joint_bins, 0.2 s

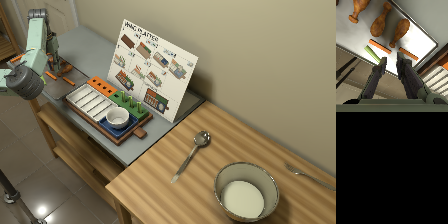R joints 80 106 -71 129 -65 99 20, 547 -79 85, -6 -5 -100, 55 -84 1, 24. Torso joints 603. Base. Camera 28 -1244 1035, 51 45 -74, 66 -75 0

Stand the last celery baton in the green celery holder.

103 128 128 141 127 126 111 52 128 128 128 128
